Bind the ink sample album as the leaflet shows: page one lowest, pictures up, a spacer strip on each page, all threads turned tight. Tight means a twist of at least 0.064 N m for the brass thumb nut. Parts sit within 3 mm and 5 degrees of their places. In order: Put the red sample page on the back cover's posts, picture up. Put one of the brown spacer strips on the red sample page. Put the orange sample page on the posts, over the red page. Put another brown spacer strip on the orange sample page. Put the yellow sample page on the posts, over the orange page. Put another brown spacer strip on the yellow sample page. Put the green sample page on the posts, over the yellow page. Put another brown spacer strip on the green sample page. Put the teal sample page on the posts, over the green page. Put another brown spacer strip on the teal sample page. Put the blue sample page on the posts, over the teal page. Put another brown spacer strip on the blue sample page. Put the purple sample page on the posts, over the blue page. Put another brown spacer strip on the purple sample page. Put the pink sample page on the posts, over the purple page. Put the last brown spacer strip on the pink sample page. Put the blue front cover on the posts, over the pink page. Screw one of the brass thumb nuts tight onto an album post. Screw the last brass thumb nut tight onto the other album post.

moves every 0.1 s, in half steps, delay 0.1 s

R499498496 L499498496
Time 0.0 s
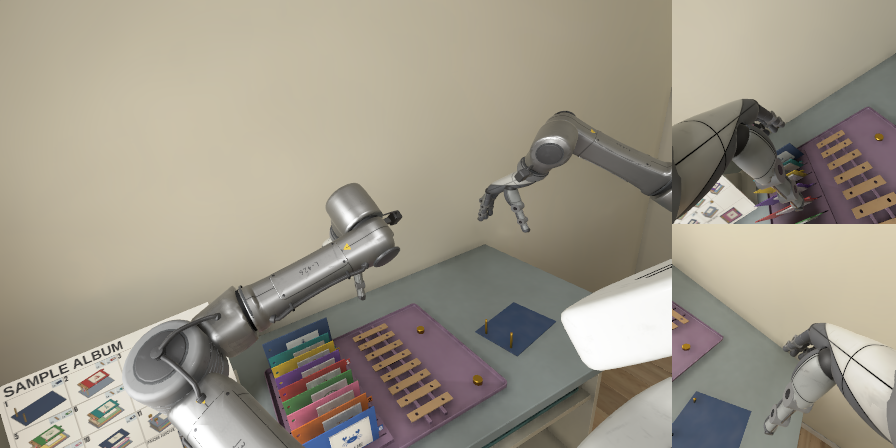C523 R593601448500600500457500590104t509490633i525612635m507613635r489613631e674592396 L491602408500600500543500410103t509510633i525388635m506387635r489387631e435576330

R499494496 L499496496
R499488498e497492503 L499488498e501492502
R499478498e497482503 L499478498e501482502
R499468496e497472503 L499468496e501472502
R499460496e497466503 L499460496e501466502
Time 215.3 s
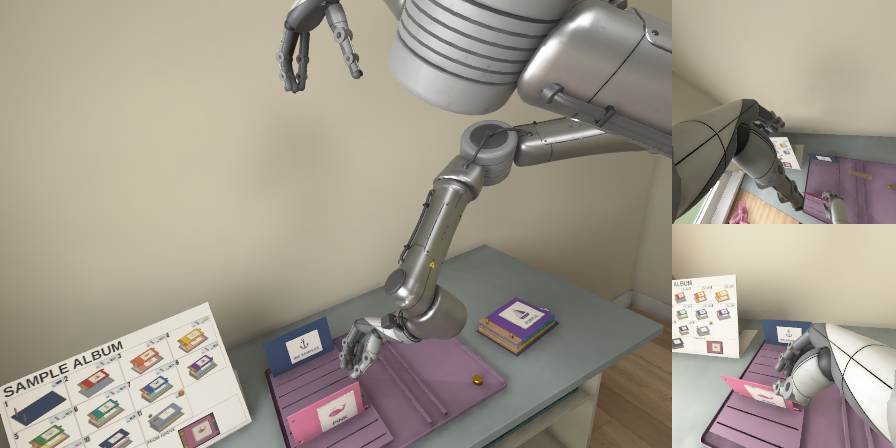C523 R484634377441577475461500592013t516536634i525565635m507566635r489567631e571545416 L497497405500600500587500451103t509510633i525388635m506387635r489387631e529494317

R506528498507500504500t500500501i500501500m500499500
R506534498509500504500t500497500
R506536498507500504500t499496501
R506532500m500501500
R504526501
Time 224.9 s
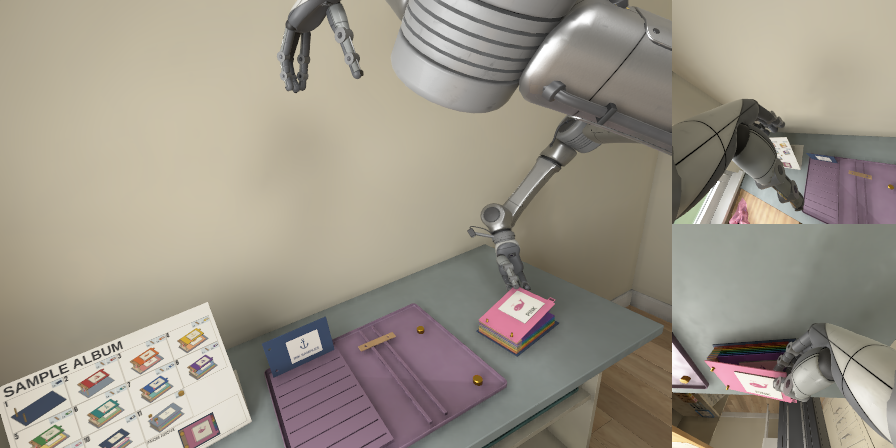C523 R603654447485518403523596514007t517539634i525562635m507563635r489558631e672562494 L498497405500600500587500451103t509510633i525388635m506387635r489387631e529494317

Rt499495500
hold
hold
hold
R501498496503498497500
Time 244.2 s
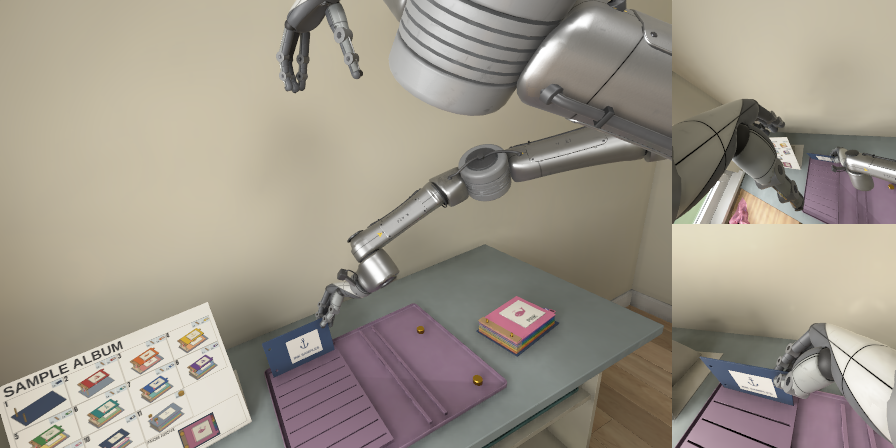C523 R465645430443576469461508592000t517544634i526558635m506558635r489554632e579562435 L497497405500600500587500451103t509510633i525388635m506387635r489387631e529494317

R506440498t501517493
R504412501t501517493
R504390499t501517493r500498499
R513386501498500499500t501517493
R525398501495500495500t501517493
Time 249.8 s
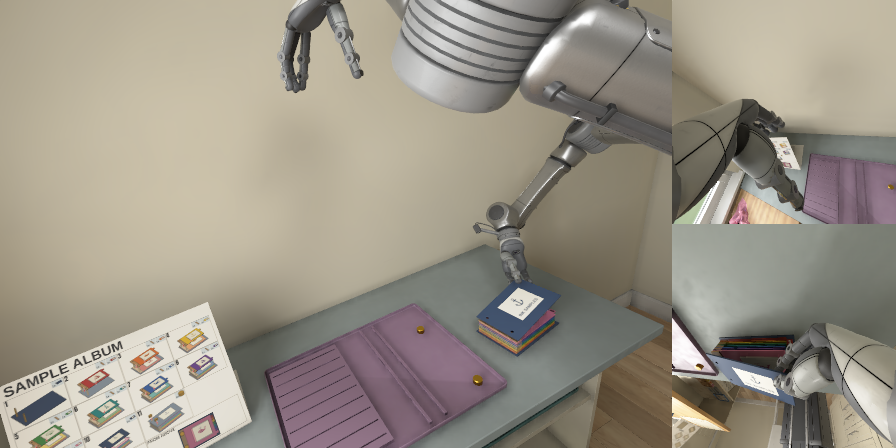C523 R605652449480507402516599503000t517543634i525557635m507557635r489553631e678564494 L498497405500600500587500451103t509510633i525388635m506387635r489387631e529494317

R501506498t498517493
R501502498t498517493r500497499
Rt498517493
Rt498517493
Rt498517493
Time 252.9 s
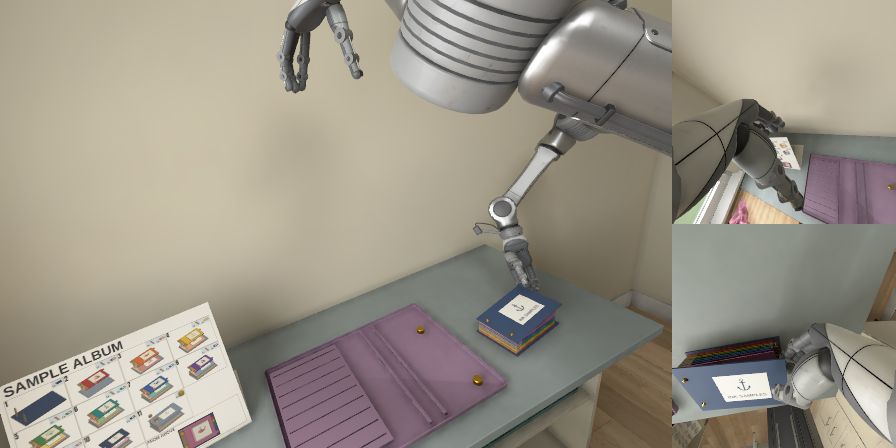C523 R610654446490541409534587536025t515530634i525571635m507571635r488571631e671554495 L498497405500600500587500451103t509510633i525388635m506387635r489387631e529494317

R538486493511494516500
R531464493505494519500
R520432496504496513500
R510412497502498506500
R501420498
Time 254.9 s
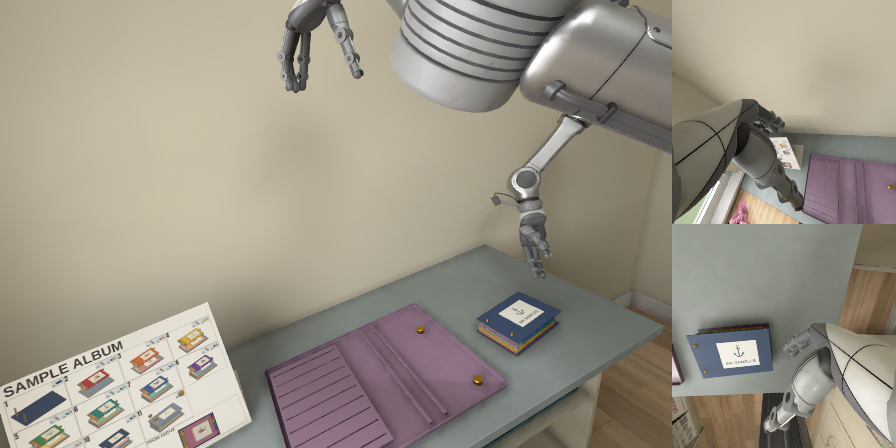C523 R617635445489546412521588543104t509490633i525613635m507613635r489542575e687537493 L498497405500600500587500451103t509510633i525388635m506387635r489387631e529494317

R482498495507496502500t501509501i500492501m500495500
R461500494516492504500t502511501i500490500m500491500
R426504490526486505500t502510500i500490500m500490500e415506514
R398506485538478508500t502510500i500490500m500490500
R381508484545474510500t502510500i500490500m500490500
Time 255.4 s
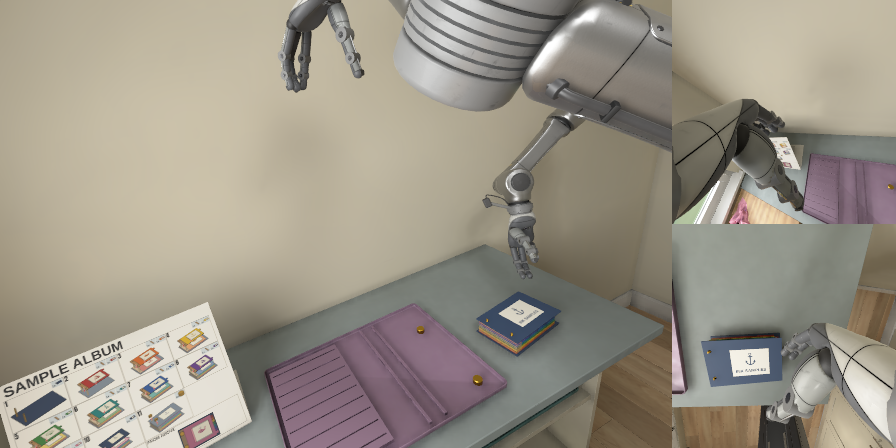C523 R606636444494557418514582556080t511504634i525599636m507602635r489543571e678538495 L498497405500600500587500451103t509510633i525388635m506387635r489387631e529494317

R375508484549474511500t502510500i500490500m500489500
R372508482551474510500t502510500i500490500m500489500
R374508480551472510500t502510500i500489500m500489500
R374510480549472511500t501509500i500489500m500490500e336502449
R374510480549474511500t501509500m500490500
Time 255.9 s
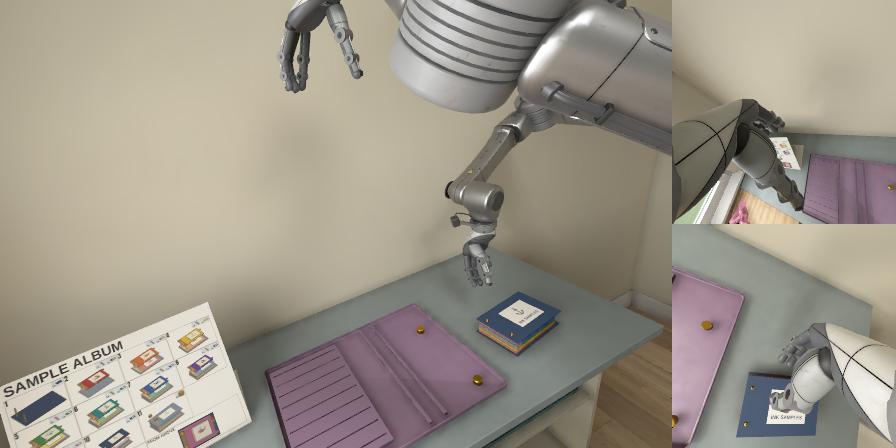C523 R573641441504586449489552585047t514520634i525582636m507584635r489543571e638540491 L498497405500600500587500451103t509510633i525388635m506387635r489387631e529494317

R374510480551474512500t501503500i500495500m500495500
R376512481551472512500t500502500i500496500m500495500
R384516481547474512500t500499500i500499500m500499500
R395522482543476511500t500506499i500497499m500496499r500500499
R421538487534482509500t500501500i500499500m500498500r500500501
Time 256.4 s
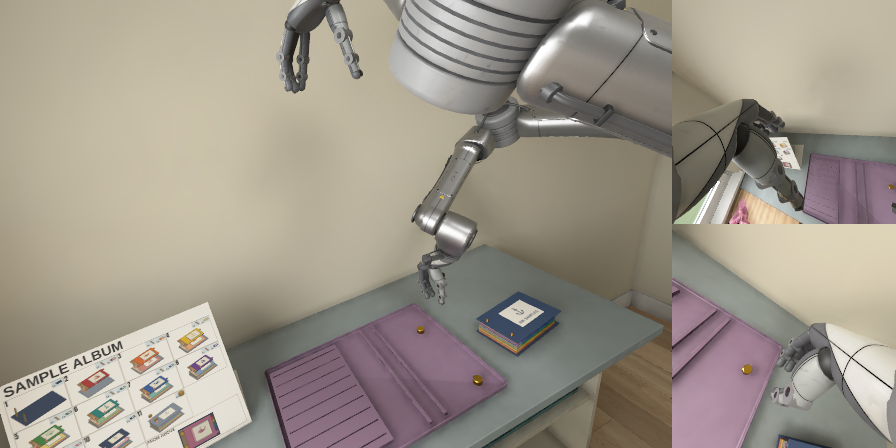C523 R541645438502599489463511592033t514525634i525574636m507576635r489543571e603541471 L497497405500600500587500451103t509510633i525388635m506387635r489387631e529494317

R450548491523488506500i500499500m500499500r500500501
R478546496512494505500t500506499i500496499m500497499r500500499
R498534499t500501500i501500500m500499500r500500499
R504518501t500503500i500499500m500498500
Rt500498501i500502501m500501501r500500501
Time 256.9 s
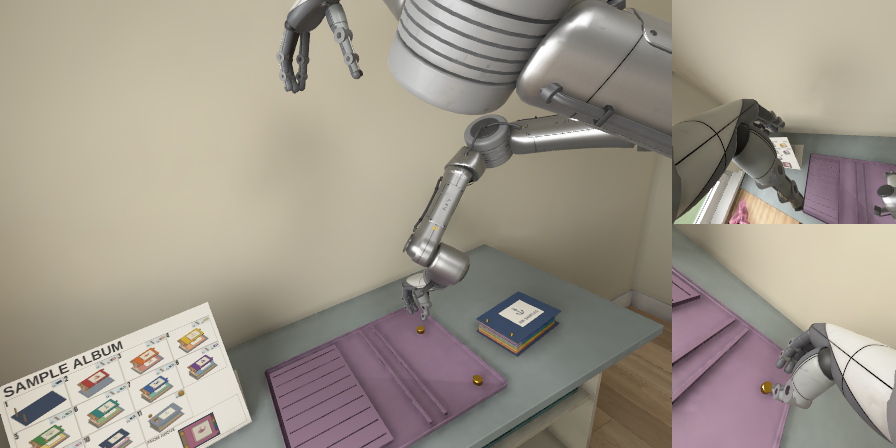C523 R531655437498600503456497590026t515530634i526572635m507573635r489543570e591550459 L498497405500600500587500451103t509510633i525388635m506387635r489387631e529494317

hold
Rt500498500
hold
hold
R504500501
hold
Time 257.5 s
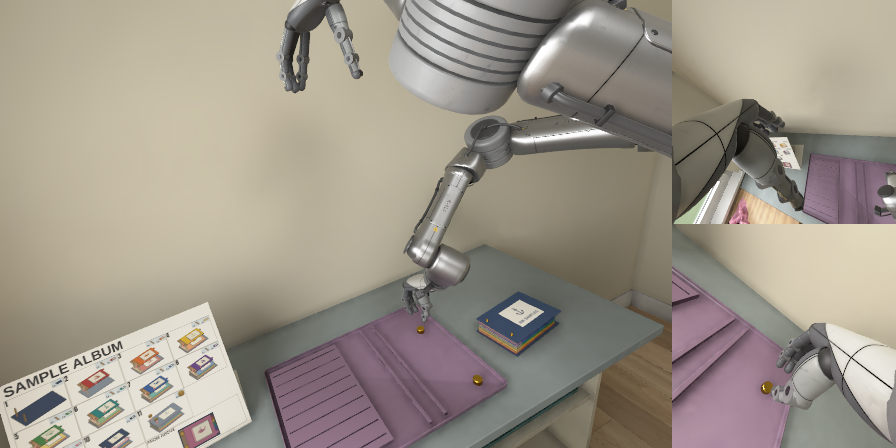C523 R531656437498600503456497590028t515528634i526573636m507573636r489543571e591551459 L498497405500600500587500451103t509510633i525388635m506387635r489387631e529494317

hold
hold
R502510501
R504524501502502499500
R504536499
R503542497
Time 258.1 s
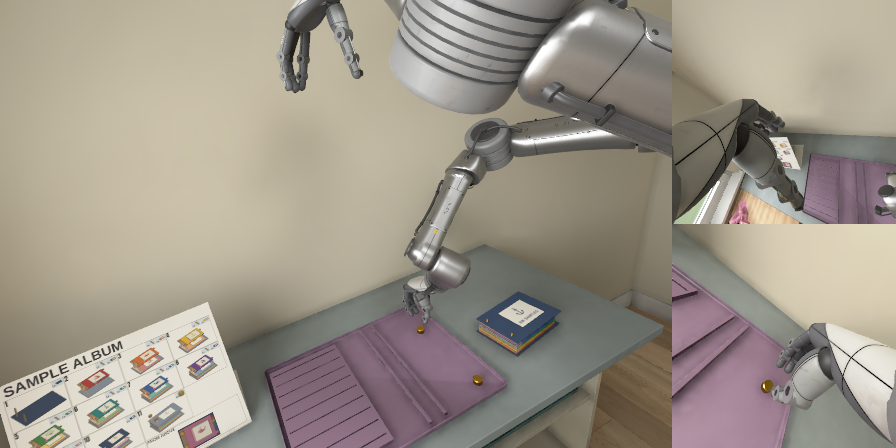C523 R531659438498600503457496590028t515528634i526573636m507573636r489543571e591553459 L498497405500600500587500451103t509510633i525388635m506387635r489387631e529494317

R504538499
R504530499
R502520499
R502512499
R502504499
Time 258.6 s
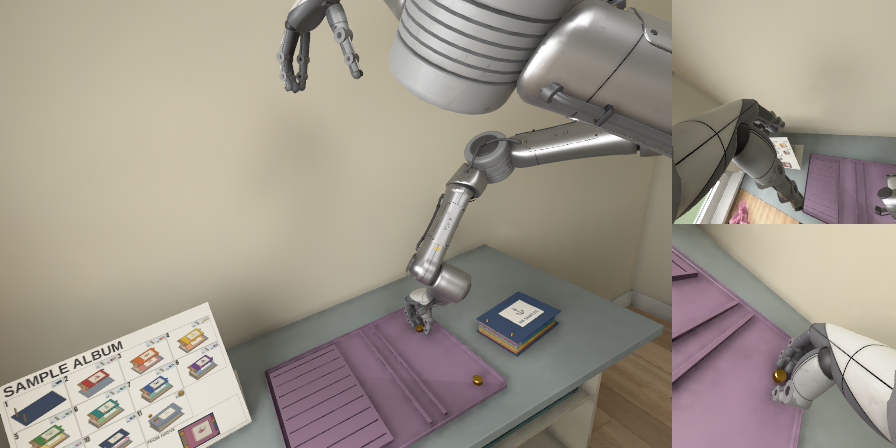C523 R532668437499600504457496590029t515528634i526573636m507573636r489543571e590560456 L498497405500600500587500451103t509510633i525388635m506387635r489387631e529494317

hold
hold
hold
Rt500502501i500495500m500496500
Rt501506501i500493500m500492500
Rt501509500i500498499m500499499
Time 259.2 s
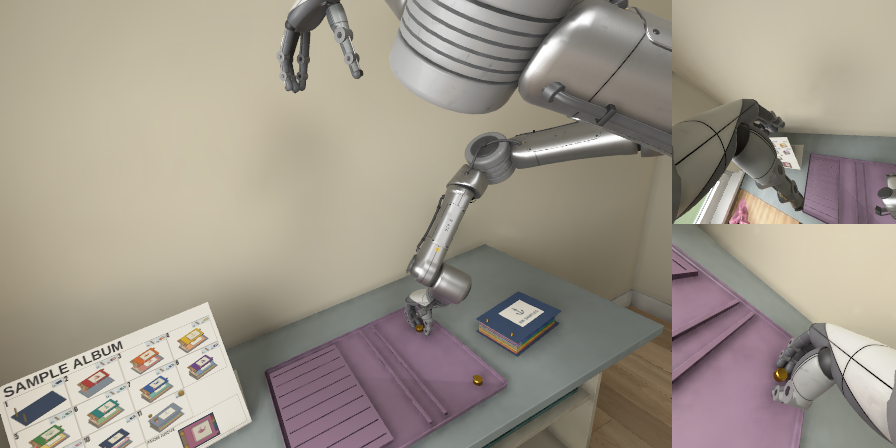C523 R532668437499600503457496590028t515529634i526572636m507573636r489543571e590560456 L498497405500600500587500451103t509510633i525388635m506387635r489387631e529494317

Rt501507499m500502499
Rt501506499i500499500m500500499
Rt501507498i500495500m500495500r500500499
Rt501512497i499493499m500493499r500500497
Rt502517495i499492498m499492498r500500497
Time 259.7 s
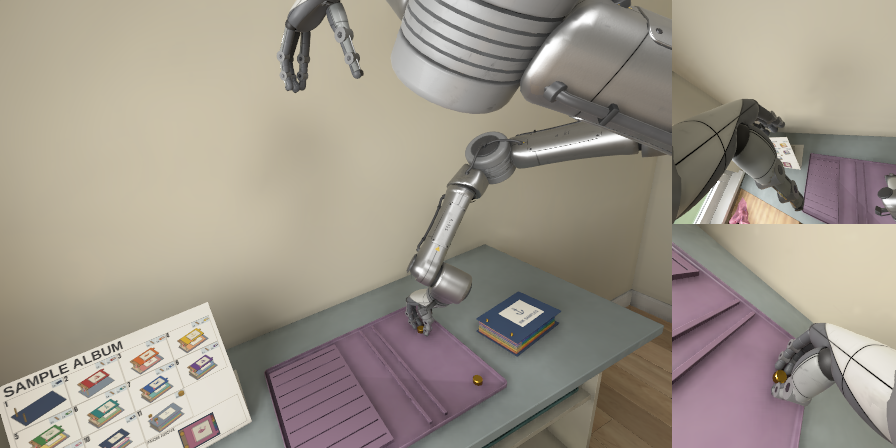C523 R532668437499600503457497590020t515531635i526567636m507569635r489543571e590560456 L498497405500600500587500451103t509510633i525388635m506387635r489387631e529494317

Rt501515496r500500497
Rt501515495r500500497
Rt501514496r500500497
Rt501514496m500494498r500501497
Rt501514496i499494498r500501497
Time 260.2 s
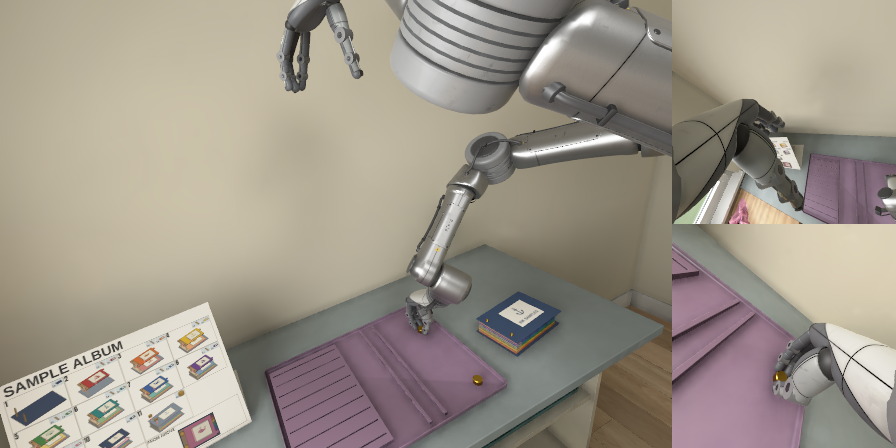C523 R532668437499600503457497590014t516535634i526565635m506566635r489543566e590560456 L498497405500600500587500451103t509510633i525388635m506387635r489387631e529494317

Rt501514496r500501497
Rt501514496r500501497
Rt501514496
Rt501514496r500501498
Rt501514496r500502499
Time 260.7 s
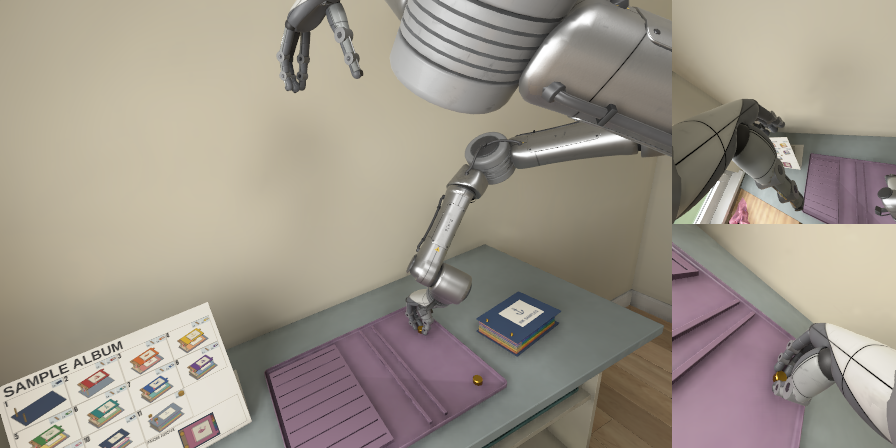C523 R532668437499600503457496590014t516535634i526564635m506566635r489546560e590560456 L498497405500600500587500451103t509510633i525388635m506387635r489387631e529494317

Rt500514496
R501498502t500514496
R501490502t500514496
R501478502t500514496
R506456498500498500500t500514496
R515434494500496500500t500512497i499496499m500495498
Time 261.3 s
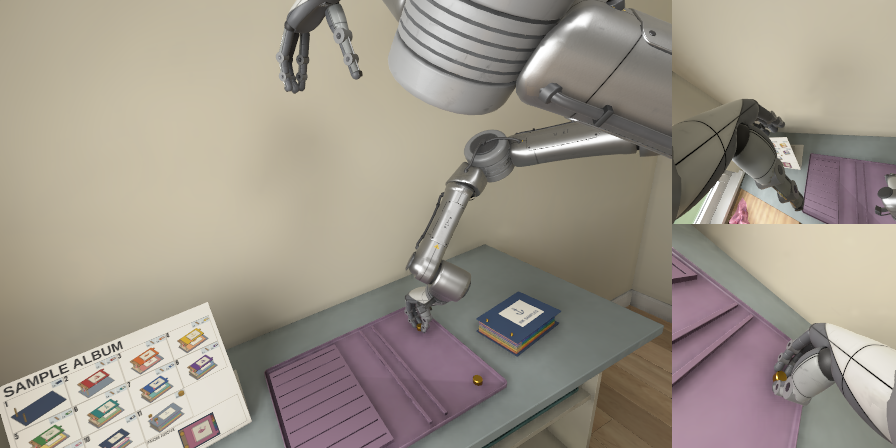C523 R531666438498600504457496590014t516535634i526564635m506566635r489547560e590559457 L497497405500600500587500451103t509510633i525388635m506387635r489387631e529494317

R537428490500490500500t500510497
R568438485500480500500t500511497
R596450479499472498500t500513496i498494498m500494497
R613462474499466498500t500513496m500493497
R621472474499464498500t500513496
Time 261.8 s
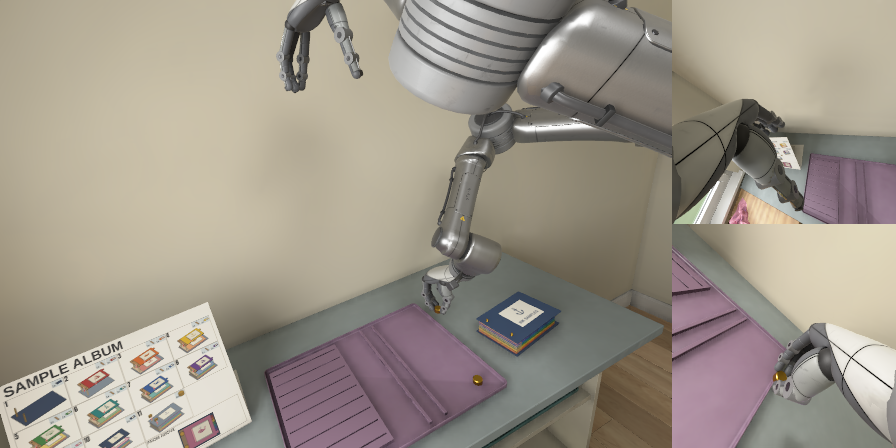C523 R547650434497600503442496581014t516535634i525565635m506566635r489547560e596544465 L498497405500600500587500451103t509510633i525388635m506387635r489387631e529494317

R621476474499464498500t500513496
R604484477499470498500t499513496
R578500482499478498500t499513496
R547512489499486498500t499513496e505510503
R521516494t499513496
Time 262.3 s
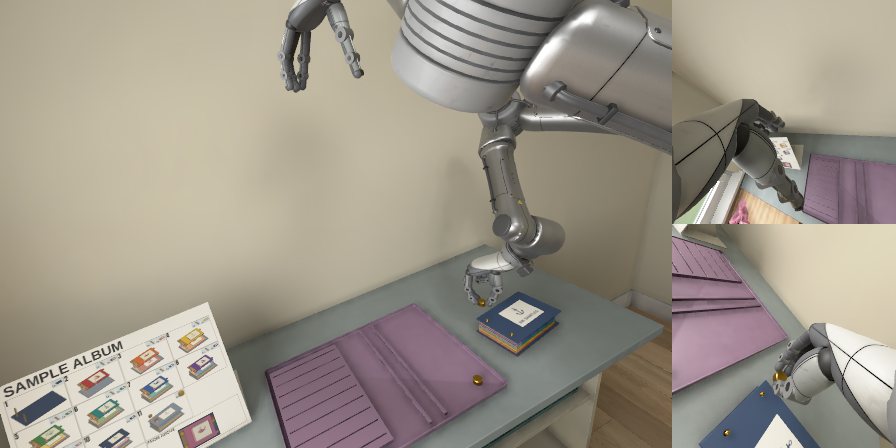C523 R573646429497600502423496563014t516535634i525565635m506566635r489547560e605538473 L498497405500600500587500451103t509510633i525388635m506387635r489387631e529494317

R507512496t499513496
R503506497t499513496
Rt499513496
Rt499513496
Rt499513496
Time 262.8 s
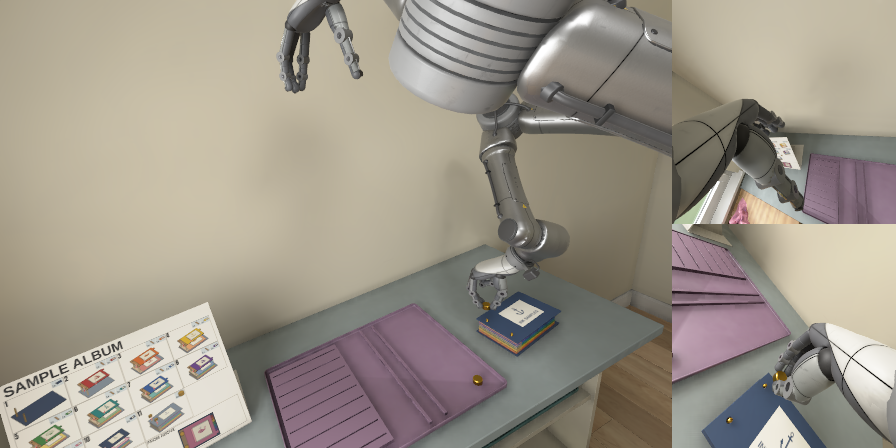C523 R575649429497600502422497562014t516535634i525565635m506566635r489547560e605540473 L498497405500600500587500451103t509510633i525388635m506387635r489387631e529494317

R501502498t498513496
R499508496502500499500t498513496
R500516492504500501500t498513496
R499524490505500503500t498513496
R502526491t498513496
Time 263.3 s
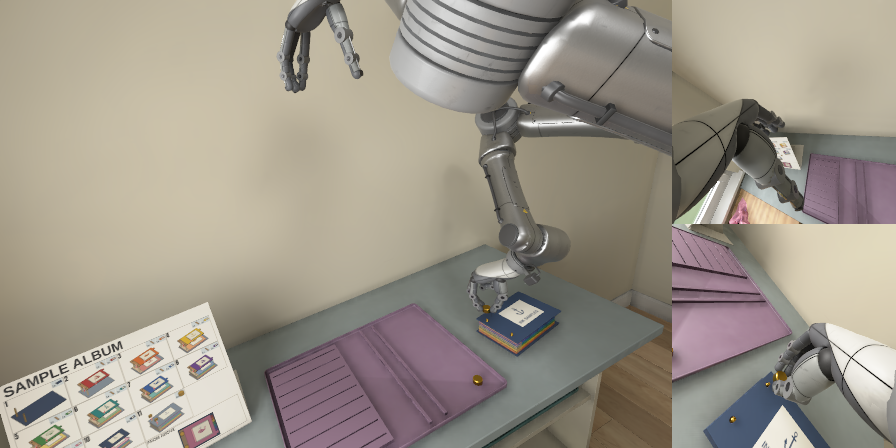C523 R574651428497600504422495562014t516535634i525565635m506566635r489547560e603542472 L498497405500600500587500451103t509510633i525388635m506387635r489387631e529494317

R502524493502500501500t498513496
R501518496t498513496
R501512498t498513496
R502508499t498513496
R502504499t497513496
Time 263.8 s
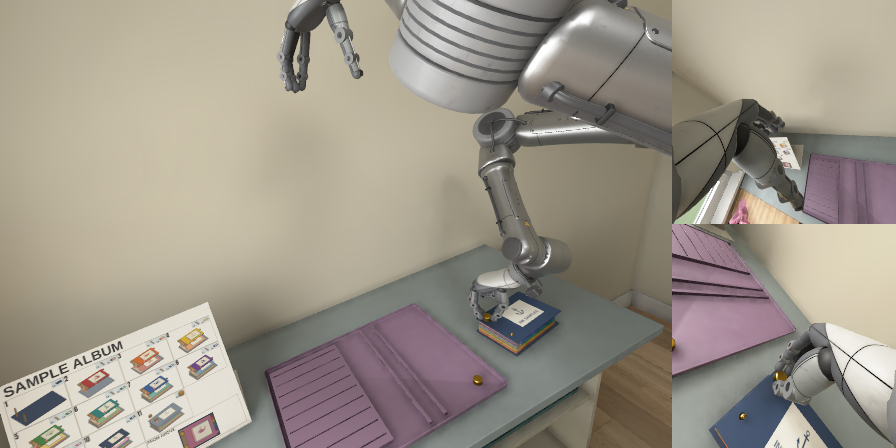C523 R574657427496600505422494562014t516535634i525565635m506566635r489547560e601548470 L498497405500600500587500451103t509510633i525388635m506387635r489387631e529494317

R501502498t497511497i500495499m500494498
Rt497512496i500494498
Rt497513496m500493497
Rt497513496
Rt497513496
R501500498500512500500t497513496
R501500498500532500500t497513496
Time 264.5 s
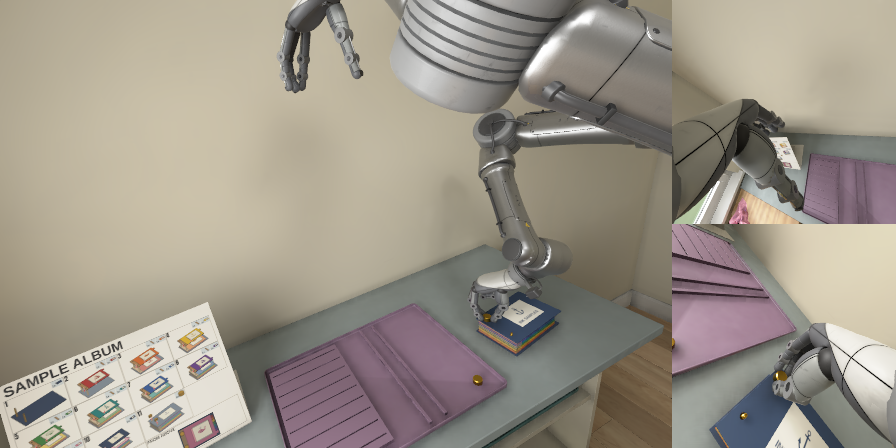C523 R574657427496600505422494562014t516535634i526564635m507566635r489547560e601549470 L498497405500600500587500451103t509510633i525388635m506387635r489387631e529494317

R499502498500556500500t497513496
R500502500500576500500t497513496
R500500500500588500500t497513496
R500500500500590500500t497513496
R500502500502592499500t497513496e485538475
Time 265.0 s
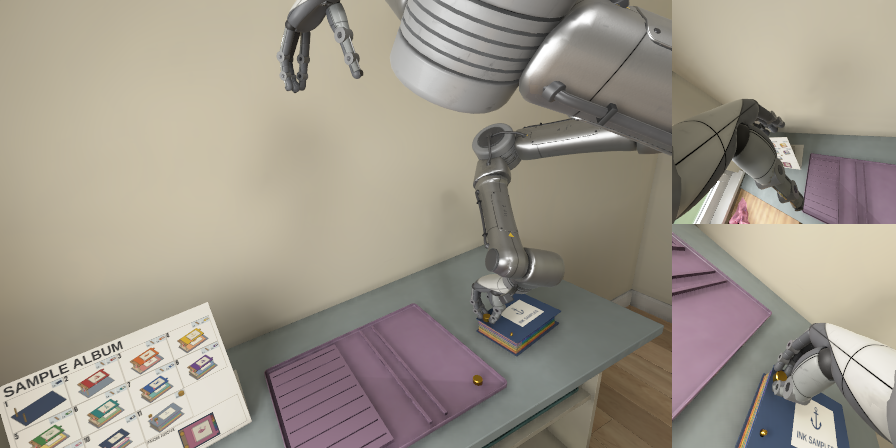C523 R574657427499600506465494593014t516535634i526564635m507566635r489547560e599559467 L498497405500600500587500451103t509510633i525388635m506387635r489387631e529494317

R502502499502592499500t497513496e470508467
R502500499500592500500t497514496m500494498e471492471
R502500499500590500500t497513496e487504485
R502500499500590500500t497513496
R502500501500592500500t497513496
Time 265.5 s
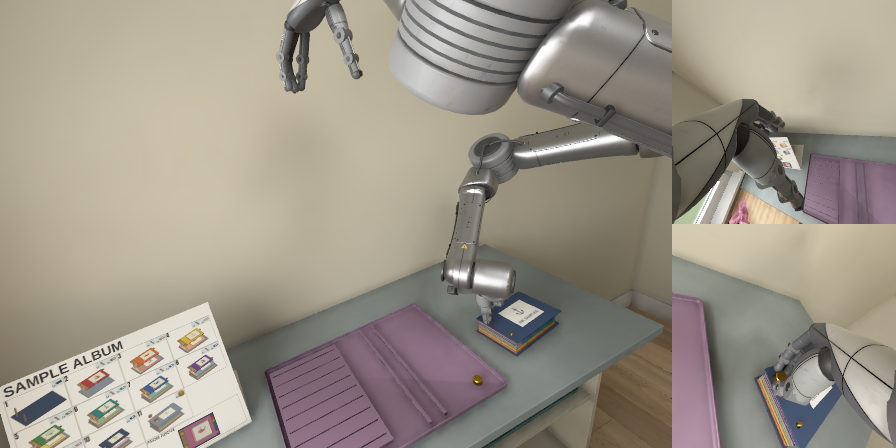C523 R574657427504600505546493589014t516535634i526565635m507566635r489547560e595563461 L497497405500600500587500451103t509510633i525388635m506387635r489387631e529494317

R502500501500592500500t497513496i498494498
R504502501500592500500t497513496
R504502501499592502500t497513496
R504500501499592502500t497513496
R504500501498590501500t497513496
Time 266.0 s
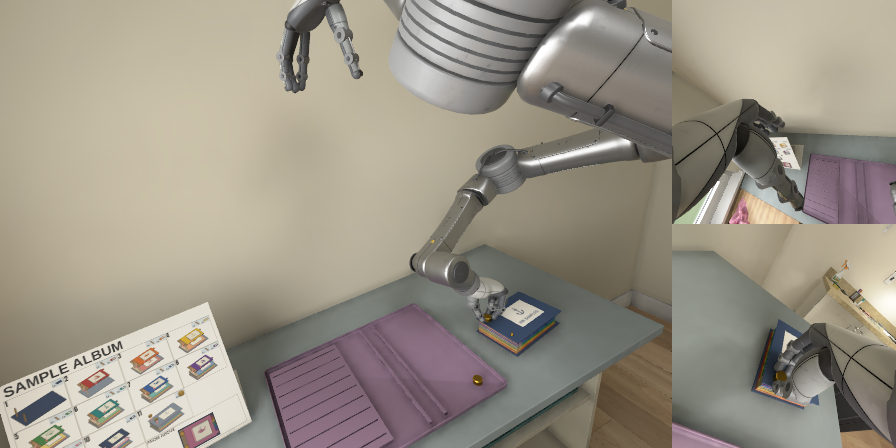C523 R574657427506600501597494525014t516535634i526565635m507566635r489547560e602572466 L497497405500600500587500451103t509510633i525388635m506387635r489387631e529494317

R504502501498590501500t496513496
R504502501500592500500t496513496
R504500499500592500500t496513496
R504500499499592502500t496513496
R506500498499592502500t496513496
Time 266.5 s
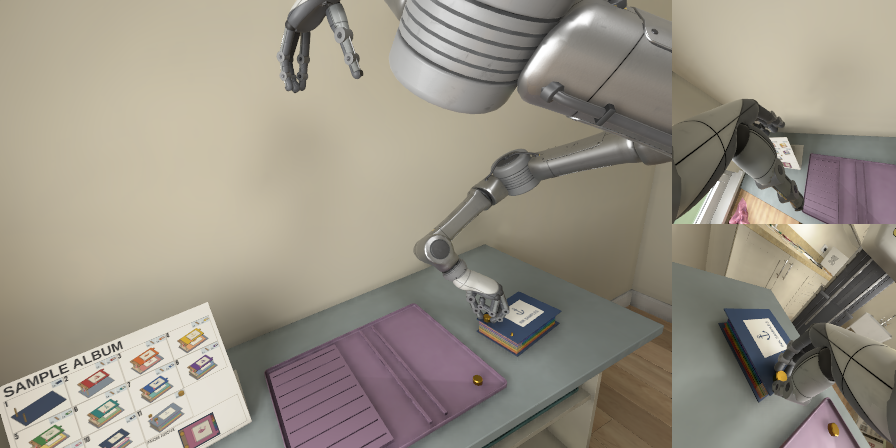C523 R574657427505600497584494446014t516535634i526565635m507566635r489547560e617579475 L498497405500600500587500451103t509510633i525388635m506387635r489387631e529494317

R504500499499592502500t496513496
R503500497499592502500t496513496
R503500497499590502500t496513496
R503500497498588501500t496513496
R503500497498584501500t496513496
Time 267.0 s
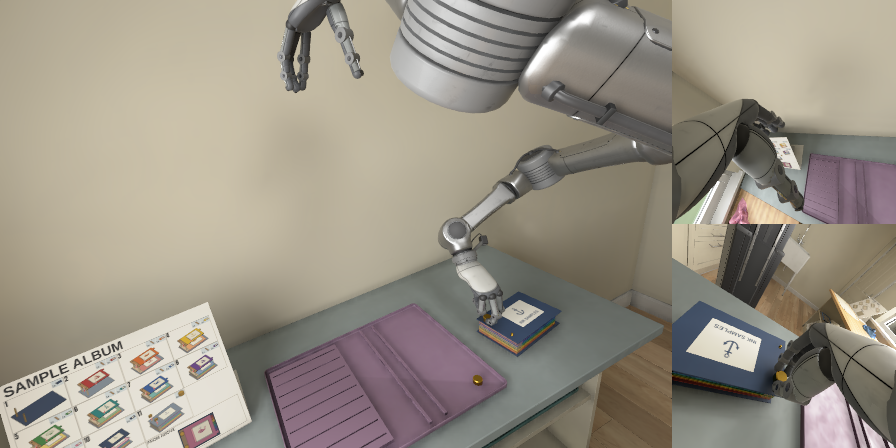C523 R575657427500600495516495401014t516535634i526565635m507566635r489547560e640581485 L498497405500600500587500451103t509510633i525388635m506387635r489387631e529494317

R501500498499578502500t496513496i499495499
R501500498499570502500t496513496m500493497e557496511
R501500498499564502500t496513496
R501500496501558502500t496513496i499494498
R501500498501552502500t496513496
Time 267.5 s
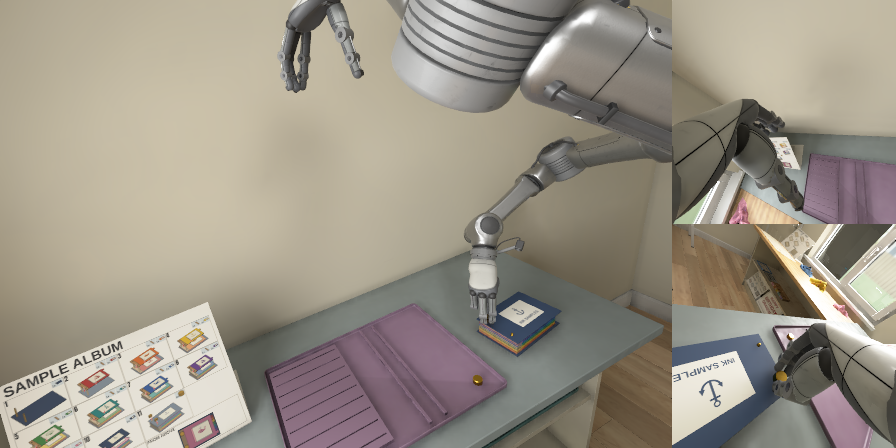C523 R575658427497600496450495413014t516535634i526565635m507566635r489547560e656579489 L498497405500600500587500451103t509510633i525388635m506387635r489387631e529494317

R501500498501548502500t496513496i499495498
R501500496500542500500t496513496e503490503
R501500496500536500500t496513496e513516496
R500500494500530500500t496513496e541562482
R501500498501520502500t496513496e549580474
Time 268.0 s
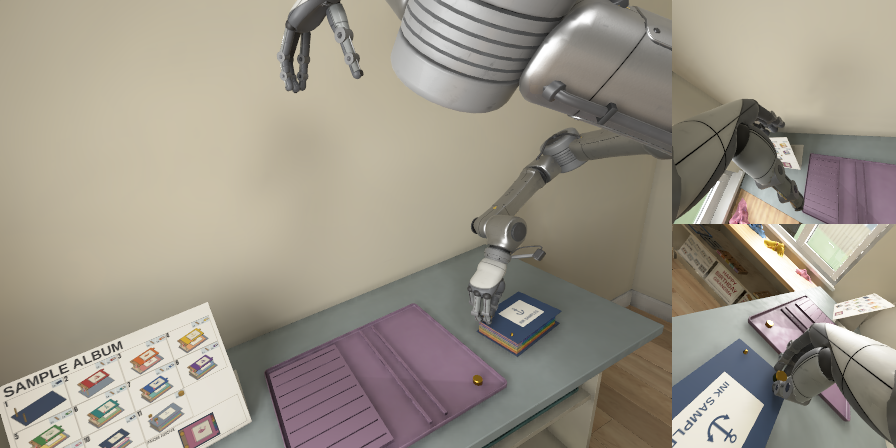C523 R575658427495600498419495441014t516535634i526564635m508566635r489547560e660575491 L498497405500600500587500451103t509510633i525388635m506387635r489387631e529494317

R502500499500510500500t496514496m499494498
Rt496514496
Rt496513496m499493497
Rt496513496
R499500498502498499500t498506498i499497499m500496498e499508496
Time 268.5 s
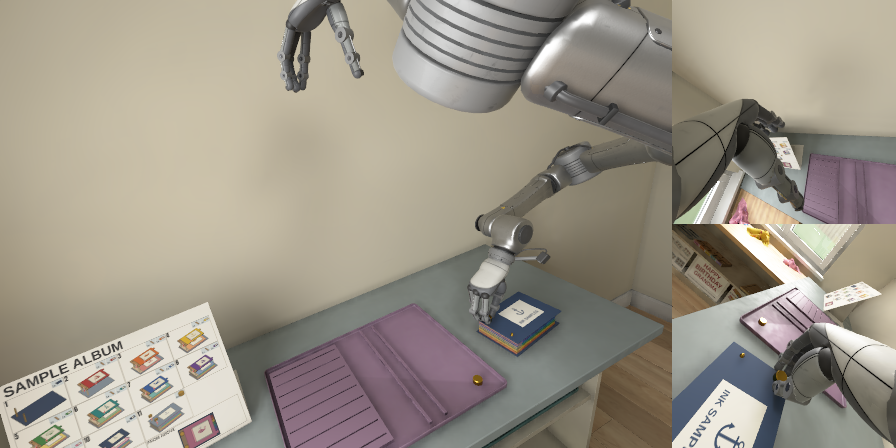C523 R575658427495600498414494449014t516535634i526565635m507566635r489547560e666585488 L498497405500600500587500451103t509510633i525388635m506387635r489387631e529494317

R499502498501496498500t500501500i500500501m500500501e496512495
R499502498501490496500t500499500i500501500m500501500e496514495
R500502500501484498500m500501500
R501500498500476500500t500499500i500501499m500501500
R501498498500470500500m500502500
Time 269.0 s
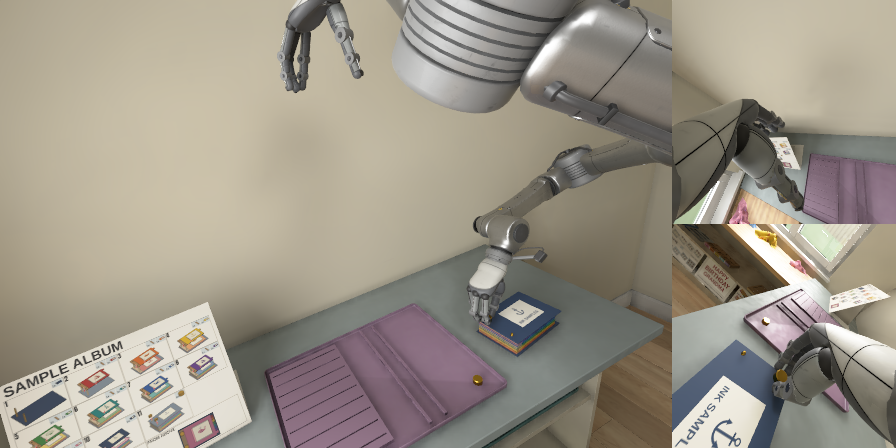C523 R574658427497600499418497443017t516533634i526567635m507567635r489547560e666587487 L498497405500600500587500451103t509510633i525388635m506387635r489387631e529494317

R501498498500466500500t499496500i500504500m500504500
R499498498500464500500m500504500
R499498498500460500500m500502500r500499502
R499498496500454500500r500499503
R499498496500446500500i500501500r500498505
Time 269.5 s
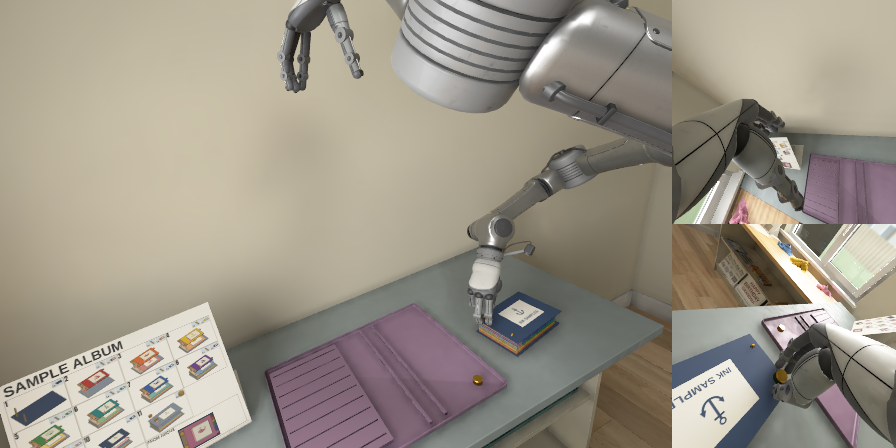C523 R575658427497600498440497420025t515530634i526571635m507572635r489547561e662587487 L498497405500600500587500451103t509510633i525388635m506387635r489387631e529494317

R499498498500440500500r500499505
R499498498501434498500r500499505
R499498498501426498500r500499505
R499500496502420499500
R499500496502414499500m500501500r500499502
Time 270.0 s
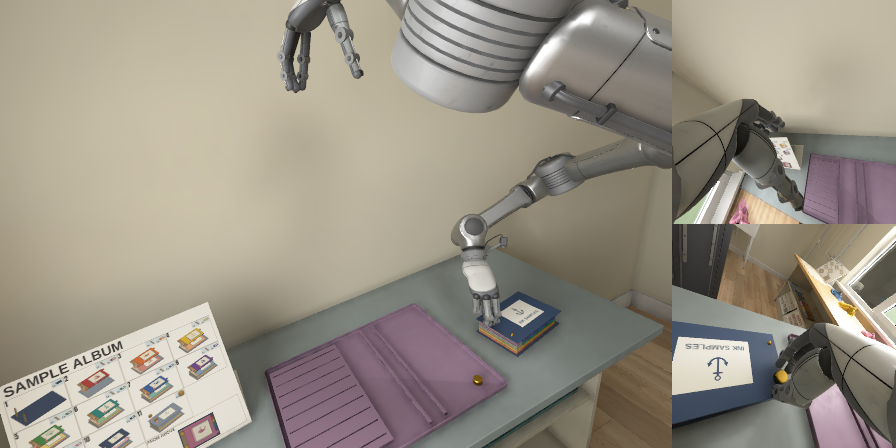C523 R574658427499600497493497400026t515529634i526572635m507572635r489544569e649589484 L498497405500600500587500451103t509510633i525388635m506387635r489387631e529494317

R499498498501412498500
R499498498501410498500
R499498496504410499500
R499498496504410499500
R501498498504410499500t500499500
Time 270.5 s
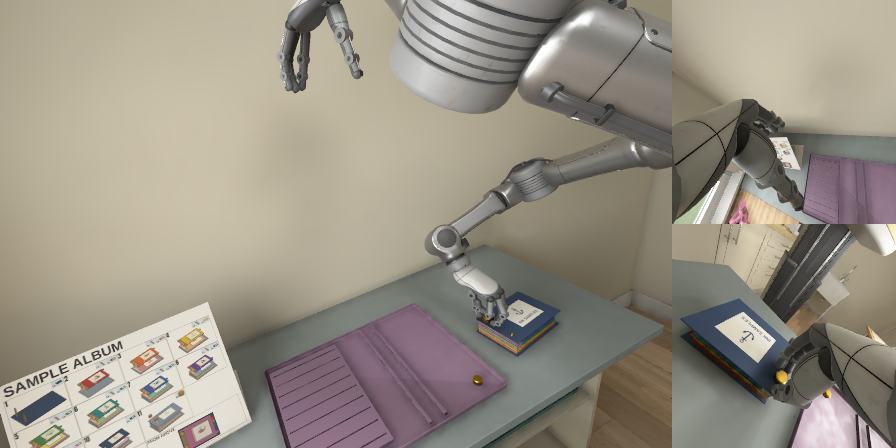C523 R574658427501600497567497426026t515530634i526572635m507573635r489543571e627587477 L498497405500600500587500451103t509510633i525388635m506387635r489387631e529494317

R501498498504410499500
R501498498504410499500e427468465
R499498498504410499500e428454466
R499498498504410499500e429438468
R502498499504410499500
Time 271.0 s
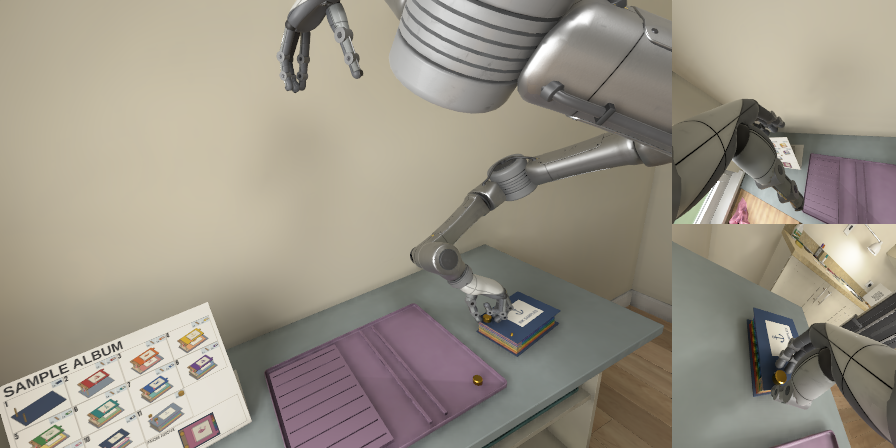C523 R574658427503600499600497500027t515529634i526572635m507573635r489543571e609578469 L498497405500600500587500451103t509510633i525388635m506387635r489387631e529494317

R502498499502410501500
R502498499502410501500r500500501
R502498499502410499500
R502498499502410499500
R502498499502410501500
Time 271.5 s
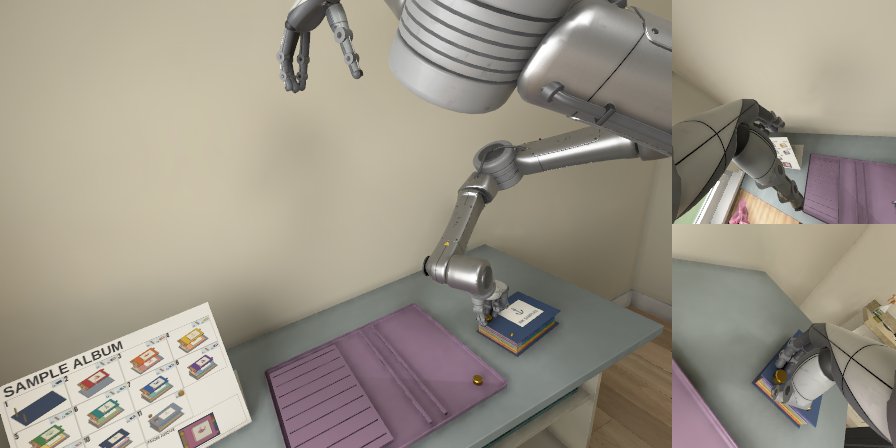C523 R574658427502600502568497574027t515529634i526572635m507573635r489543572e598567463 L498497405500600500587500451103t509510633i525388635m506387635r489387631e529494317

R503498497502410501500
R503498497502412499500
R504498499500412500500
R502498499500412500500
R504498499500412500500e496450499
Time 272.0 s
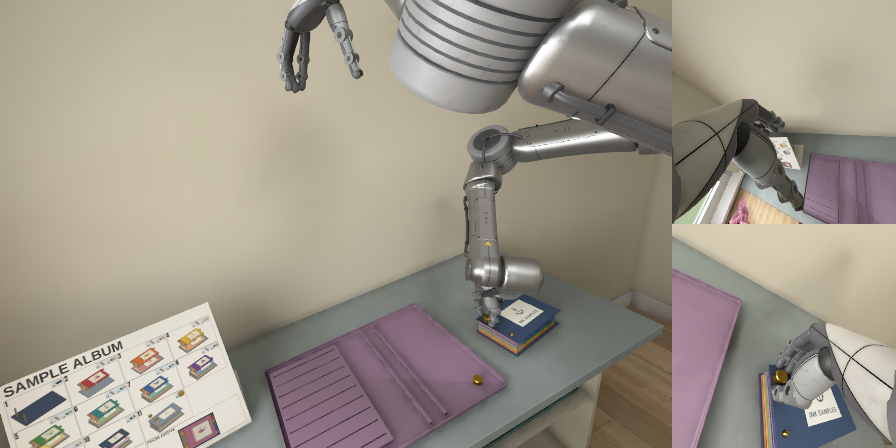C523 R574658427499600504491496600027t515529634i526572635m507573635r489543572e594556462 L498497405500600500587500451103t509510633i525388635m506387635r489387631e529494317

R504498499500412500500e508454512
R504498501500412500500
R502498501500420500500
R502498501501434502500
R502498499501454502500t500500501
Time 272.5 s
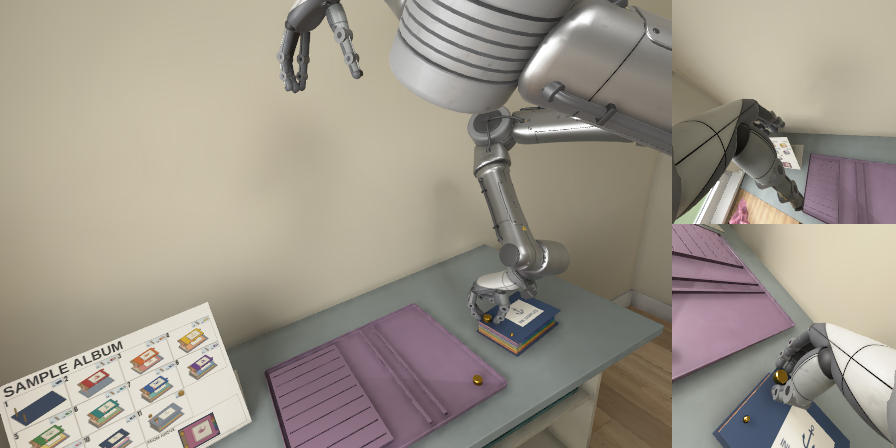C523 R574658427498600503422496562027t515529634i526572635m507573635r489543572e596544465 L498497405500600500587500451103t509510633i525388635m506387635r489387631e529494317

hold
R502498499498496501500
hold
hold
R502500499500504500500t501505499i499497500m500497500
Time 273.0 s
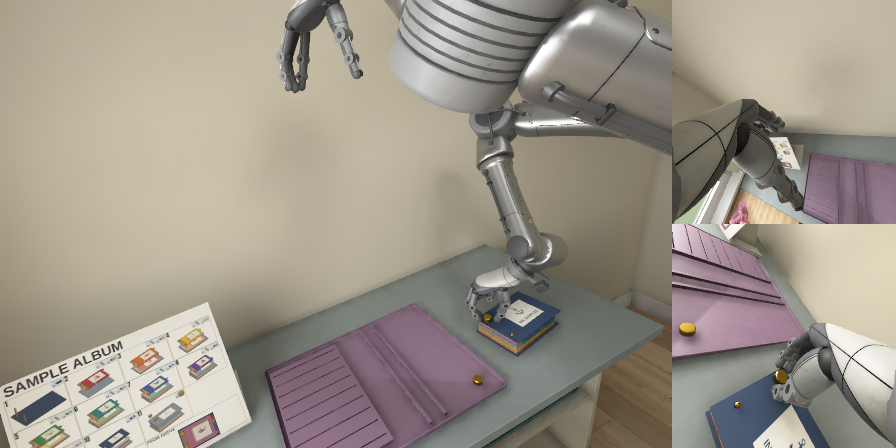C523 R574658427497600502411496544027t515529635i526572635m507573635r489543572e597540466 L498497405500600500587500451103t509510633i525388635m506387635r489387631e529494317

R500500500500506500500t501507499i499496500m500496500
R500500500500506500500i500496500m500496500
Rt500499500i500496500m500495500
R499500498500502500500i500496500m500496500
R499500498500504500500t500506498i499498499m500499499r500500499
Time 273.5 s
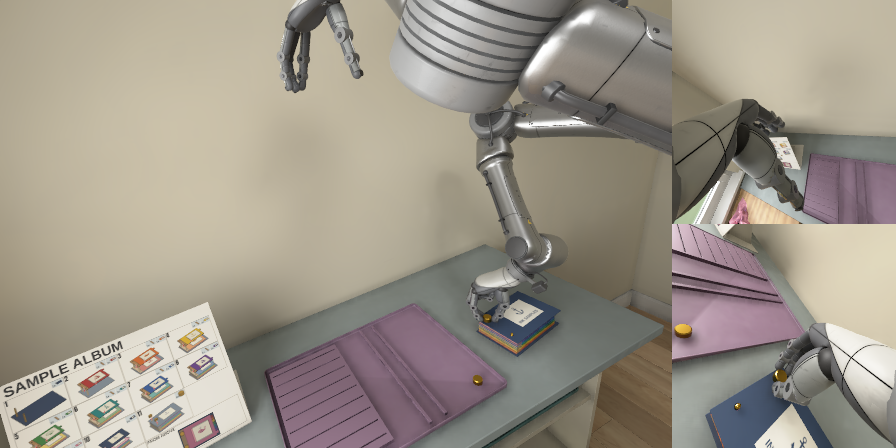C523 R574658427497600502412496548018t516533634i526567635m507567635r489543572e597541466 L498497405500600500587500451103t509510633i525388635m506387635r489387631e529494317

R501500498500522500500t501515496i499496498m500497498r500500497
R501498498500544500500t502521493i499493497m500494496
R499498498500564500500t501518494r500500497
R499498498500580500500t501517494i499491497m499493497r500500497
R501498498500588500500t501516495r500500497
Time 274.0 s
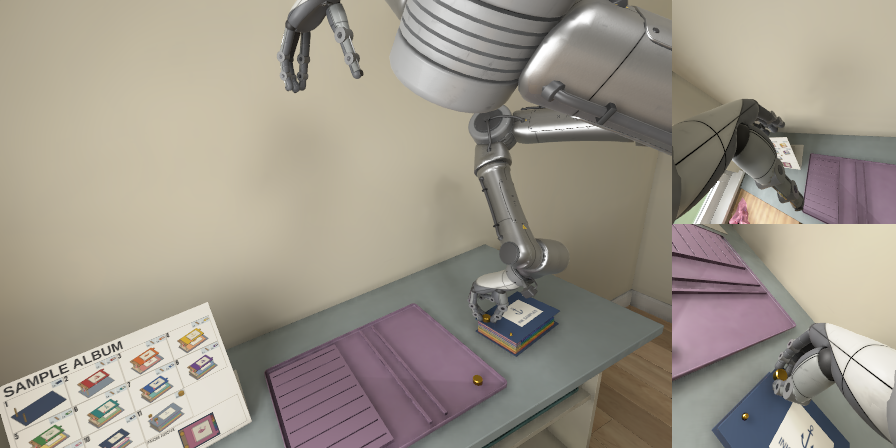C523 R574658427498600502430497571013t516537633i526567635m507566634r489543568e596546465 L498497405500600500587500451103t509510633i525388635m506387635r489387631e529494317

R501498498500588500500t501516495r500500497
R502498499502588499500t501516495r500501497
R502498499502588499500t501516495r500501497
R501498498500588500500t501516495r500501497
R499498498500588500500t501516495i498490497
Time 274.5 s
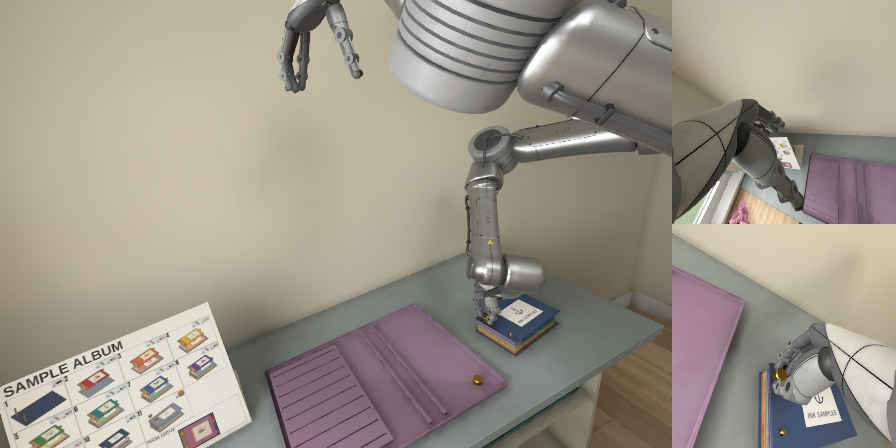C523 R574658427500600503503497600013t516537633i526567635m506565634r489544563e595559463 L498497405500600500587500451103t509510633i525388635m506387635r489387631e529494317

R500498500500586500500t500516495r500501498e506530498
R500498500500586500500t500516494e501514498
R502498499500588500500t500516494r500502499
R502498499498588501500t500516494
R502498501498586501500t500516495m501494498
